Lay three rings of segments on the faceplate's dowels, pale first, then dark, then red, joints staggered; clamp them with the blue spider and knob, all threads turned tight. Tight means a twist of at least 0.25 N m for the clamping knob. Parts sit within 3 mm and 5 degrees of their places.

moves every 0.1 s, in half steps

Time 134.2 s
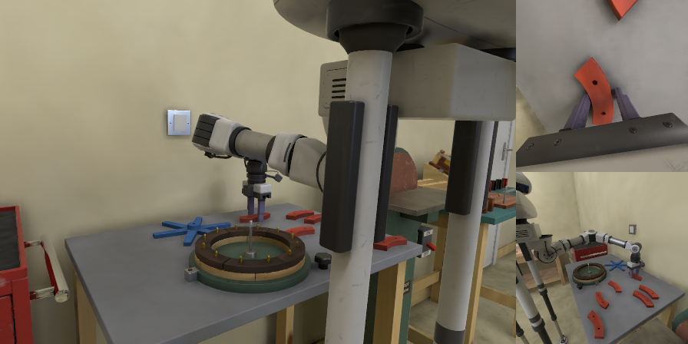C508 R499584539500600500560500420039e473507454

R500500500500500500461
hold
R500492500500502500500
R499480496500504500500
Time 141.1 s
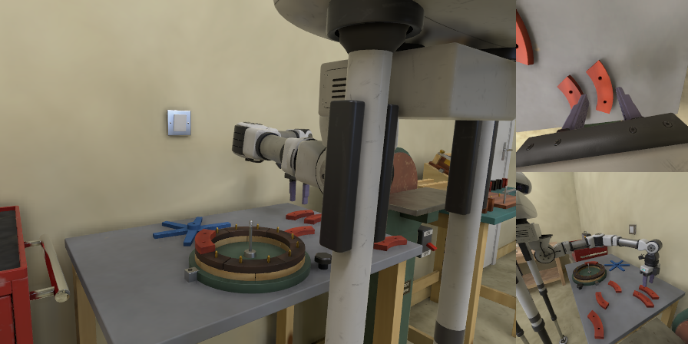C508 R538571552500600499436501576050e495511474

R508522523
hold
R499502501
hold
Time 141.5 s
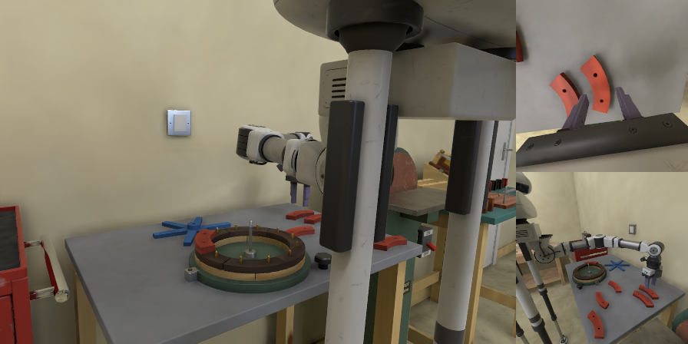C508 R539574555500600499437501578050e498513476

hold
R499512499500504500500
R499526496500506500500
R499536496
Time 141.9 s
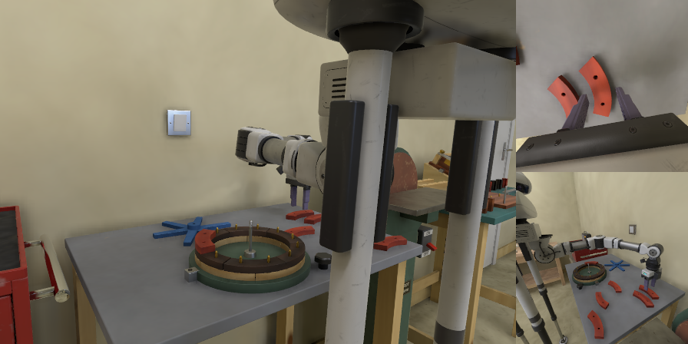C508 R539577555500600499439501579050e497514475

R500538497500502500500
R501534499
R500524500
R500512500
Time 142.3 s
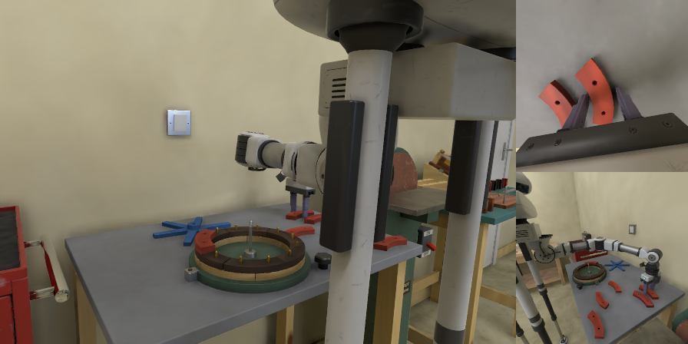C508 R539584554500600499440501580050e497518476

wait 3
R500500500500500500460
R500500500500500500460
R500500500500500500460
hold
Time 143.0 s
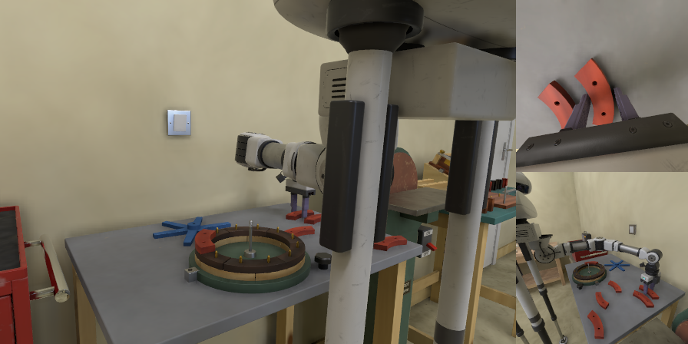C508 R539584554500600499440501580038e497518476

R500500500500500500460
R500500500500500500490
R500494500500500500490
R499480496500502500490
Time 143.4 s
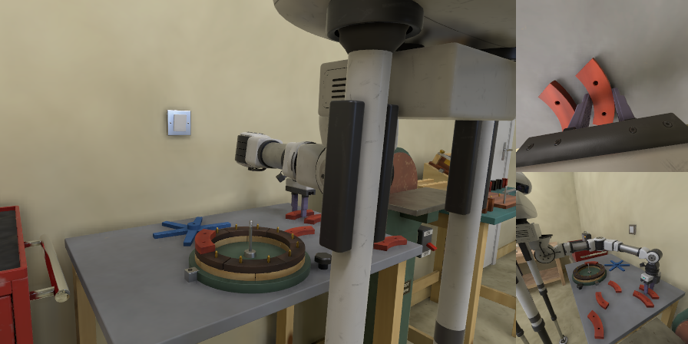C508 R539583554500600499440501580037e497518476

R493456484500506500500
R485430464500514500500
R475420437500524500500
R466428413500532500500
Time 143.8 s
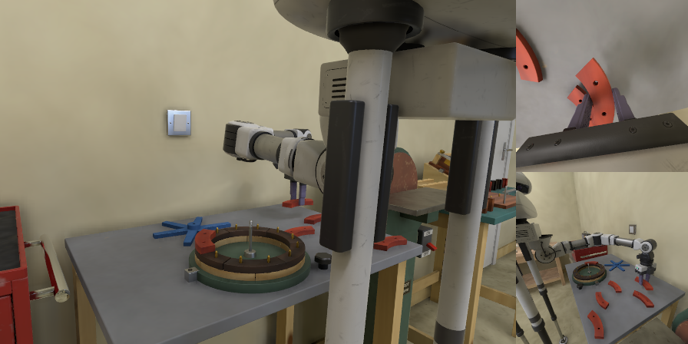C508 R535569545500600500451500587037e489511470

R459450395499540499500e416480425
R453476383499544499500e415494415
R453494378499546499500
R452500376497546500500
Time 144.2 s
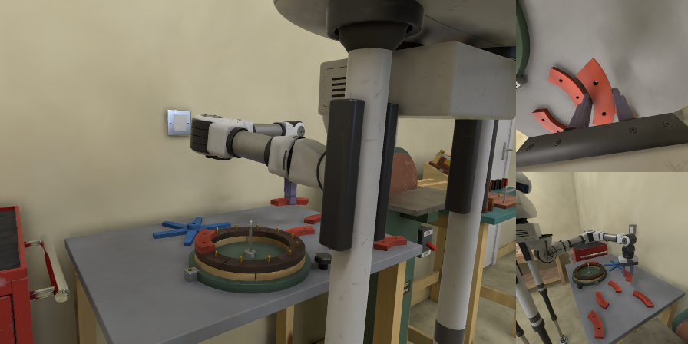C508 R526565520500600501480499598037e471508452

R452500376497546500500
R452498376497546500500
R453500378499546499500
R453500378499546499500
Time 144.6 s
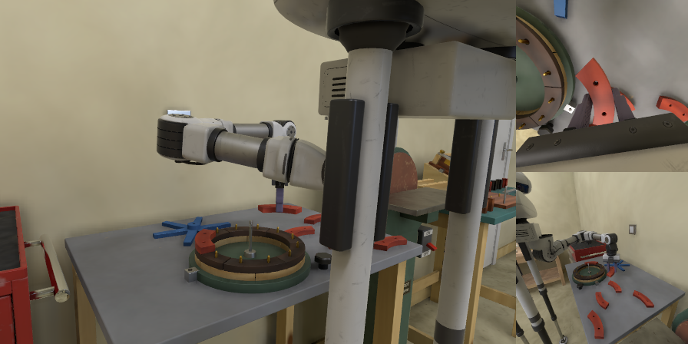C508 R516564495500600500514500599037e458508429

R456500386500542500500
R463500402499536501500
R473500426497528500500
R482500450499520499500
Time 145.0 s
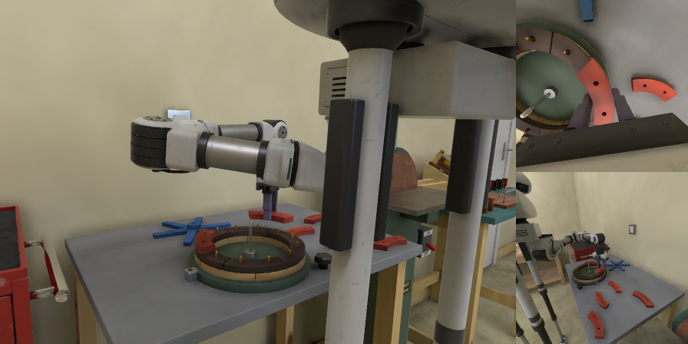C508 R509564476500600500537500593037e453510407

R490500473500512500500
R496500490
hold
hold
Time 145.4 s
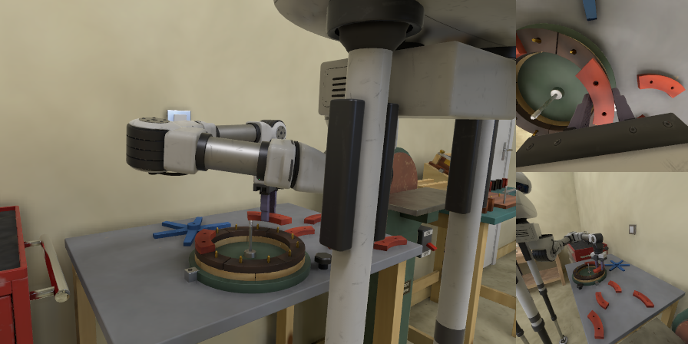C508 R508564474500600500540500592037e452510403

R500504503
R500508503
R500512500
R500516500
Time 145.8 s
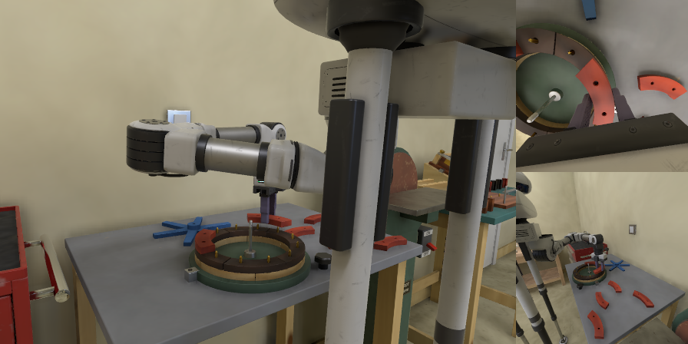C508 R508566474500600500540500592037e452511403

R501518499
R500520500e501514504
R499520499e500518500
R500520500500500500500
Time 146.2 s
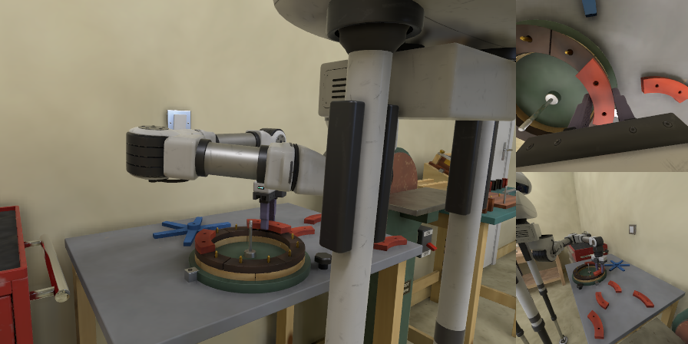C508 R508571473500600500540500592037e452514403

R500512500
hold
R500502500
hold
R500502500500500500513
hold
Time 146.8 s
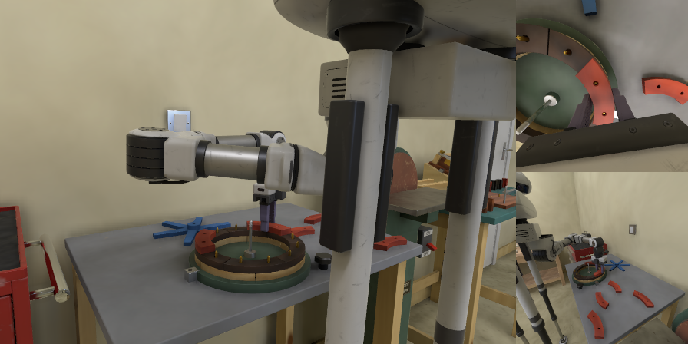C508 R508571473500600500540501592037e452514403

hold
hold
R500498500
R501488501
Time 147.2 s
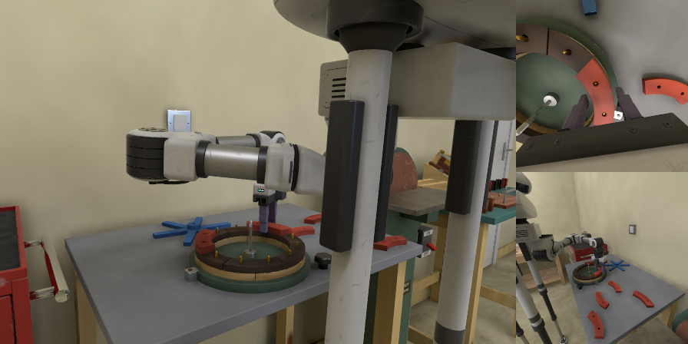C508 R508572473500600500540501592050e452515403

R504474501500502500500
R514458503500510500500
R531450503500522500500
R556462509500538500500
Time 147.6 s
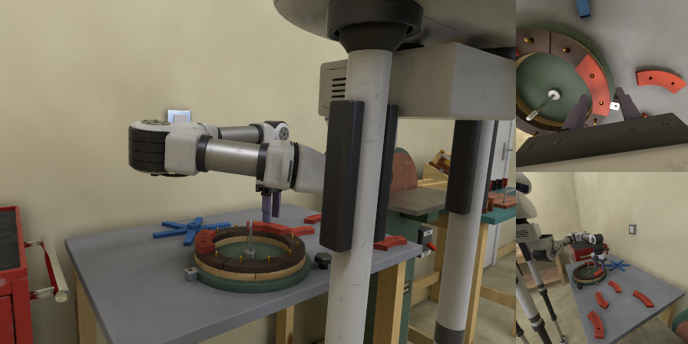C508 R511564474500600500547500588050e453511406

R580482511500554500500
R602494515499570499500
R614498517499580499500
R620500517500584500500
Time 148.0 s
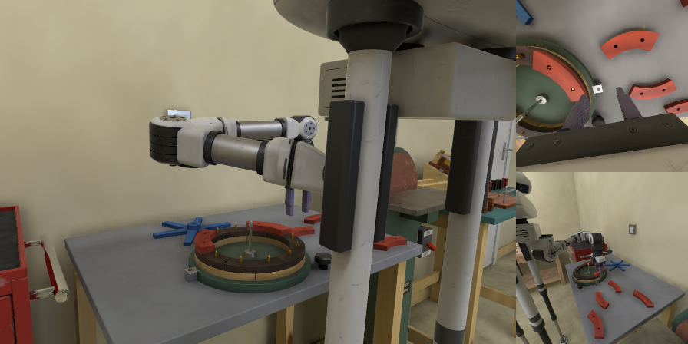C508 R528561477500600499578501562050e457509427

R621502516500584500500
R621500516501582499500
R623500517500582497500
R623500517499584499500
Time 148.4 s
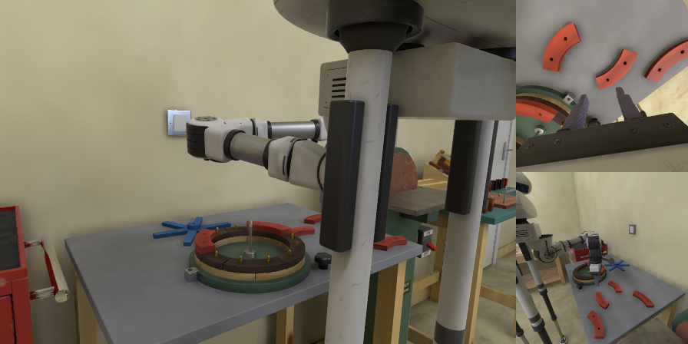C508 R554561480499600500600501506050e472509453

R621504519500584500500
R620516517501582499500
R616528516500580497500
R602544513500570497500
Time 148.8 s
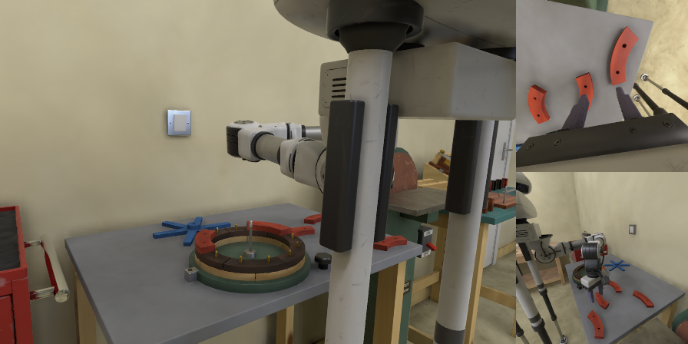C508 R583564484500600499581500441050e494511473

R582554512501556499500
R556546509501538499500
R534530506501524499500
R514514503
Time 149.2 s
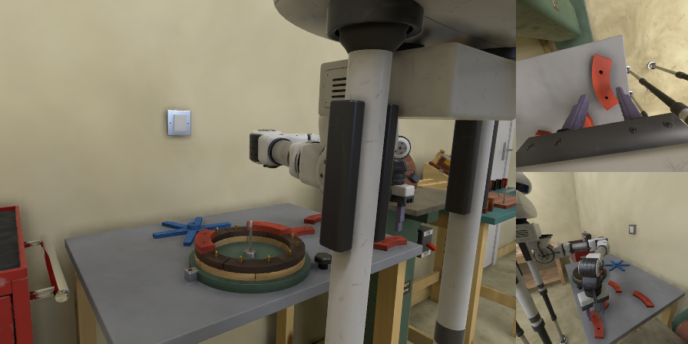C508 R596573486500600500558500419050e506516480

R503504500500504500500
R500500500500500500500
R500500500
hold
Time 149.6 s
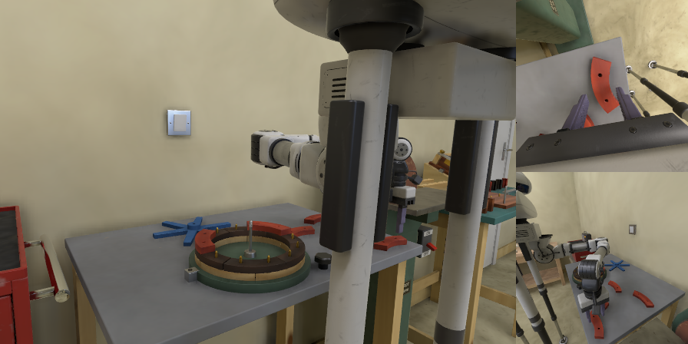C508 R596574486500600500557500418050e507516480

R499502499
R497514500
R499526501e497522500
R499536501
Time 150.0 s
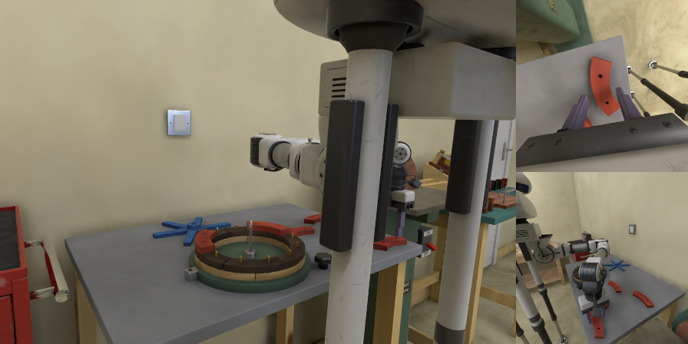C508 R596578486500600500557500418050e506518480

R500540500
R499536499
R500526500
R500514500
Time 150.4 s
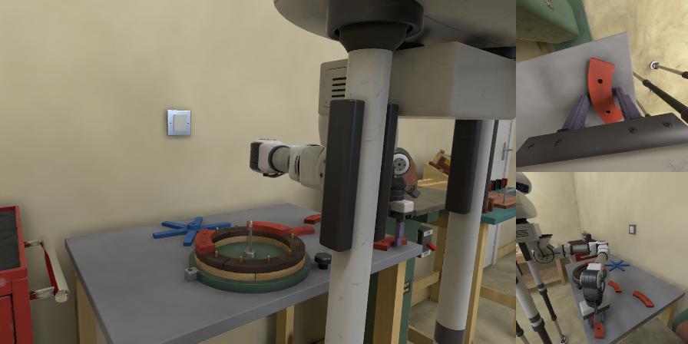C508 R596584486500600500557500418050e506522480

hold
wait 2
R500498500500500500460
R500498500500500500460
R500500500500500500460
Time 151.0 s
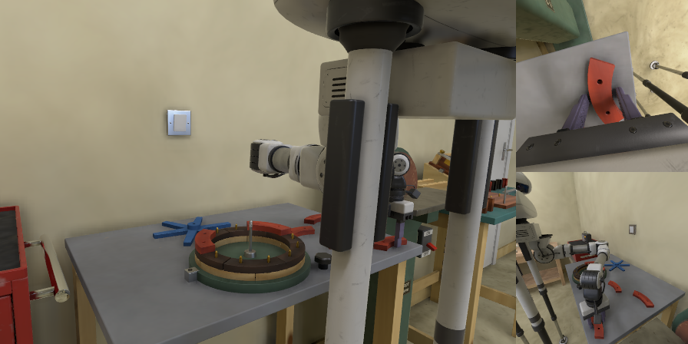C508 R596584486500600500557500418050e506522480

hold
hold
hold
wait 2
R500500500500500500462
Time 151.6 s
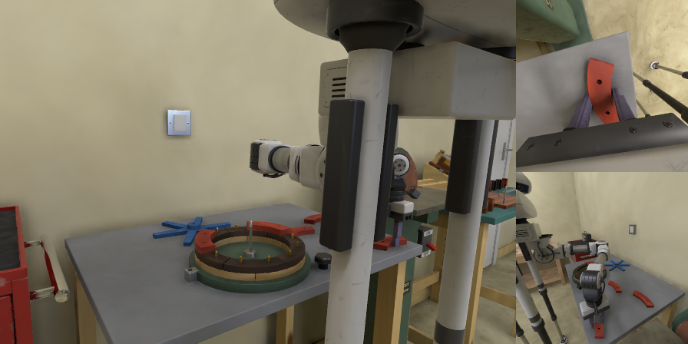C508 R596584486500600500557500418037e506523480

hold
R499492499
R496480499500498500500
R483458497500492500500
